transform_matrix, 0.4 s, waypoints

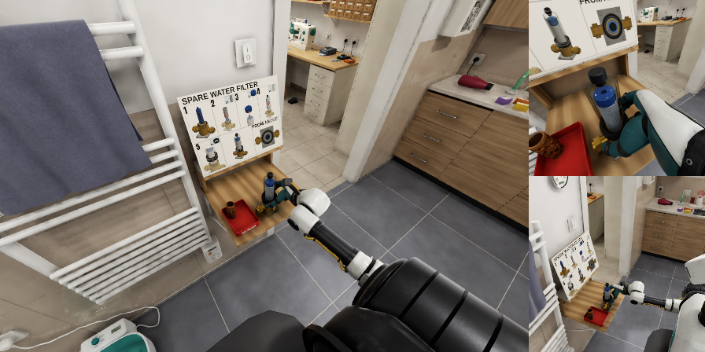R 485 -374 69, 50 50 -71, 71 -70 0, 69, tips 15 5 124, 24 89 125, 6 89 125, -10 41 65, -21 40 59. Base. Head -35 43. Camera 68 -53 684, 59 -41 -69, -57 -82 1
matrix: 0.495 0.710 0.501 0.485 0.503 -0.704 0.501 -0.374 0.709 0.004 -0.706 0.069; gripper: 0.069; thumb: 0.015 0.005 0.124; index: 0.024 0.089 0.125; middle: 0.006 0.089 0.125; ring: -0.010 0.041 0.065; little: -0.021 0.040 0.059
base: 0.000 0.000 0.000
head: -0.603 0.744

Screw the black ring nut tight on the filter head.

matrix: 0.269 0.926 0.265 0.487 0.651 -0.378 0.658 -0.377 0.710 -0.004 -0.705 0.068; thumb: 0.015 0.004 0.124; index: 0.024 0.090 0.125; little: -0.021 0.039 0.060
